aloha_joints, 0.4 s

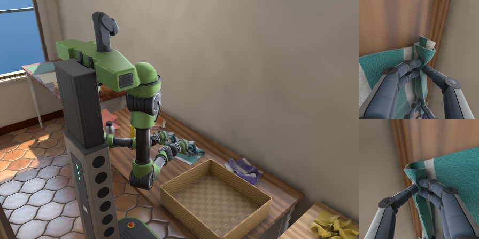R joints -33 -16 97 -112 -35 -67, 529 -77 840, 82 0 -57, -57 0 -82, 0, tips 0 -9 145, 12 8 146, -12 6 145. L joints -35 -20 100 -111 -38 -67, 498 84 838, 82 0 -58, 58 0 82, 1, tips 0 13 146, 12 -5 146, -12 -6 146. Torso joints 629. Base. Camera -564 -1196 1920, 57 66 -48, 76 -65 1
[-0.615, -0.350, 1.747, -1.941, -0.663, -1.173, 0.01, 0.000, 0.013, 0.146, 0.012, -0.005, 0.146, -0.012, -0.006, 0.146, -0.568, -0.276, 1.693, -1.954, -0.613, -1.164, 0.00, 0.000, -0.009, 0.145, 0.012, 0.008, 0.146, -0.012, 0.006, 0.145, 0.629, 0.000, 0.000, 0.000]

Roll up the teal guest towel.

[-0.645, -0.361, 1.756, -1.924, -0.693, -1.187, 0.00, 0.000, -0.013, 0.131, 0.012, 0.014, 0.137, -0.012, 0.012, 0.137, -0.570, -0.295, 1.705, -1.960, -0.624, -1.156, 0.00, 0.000, 0.014, 0.132, 0.012, -0.011, 0.137, -0.012, -0.011, 0.137, 0.629, 0.000, 0.000, 0.000]
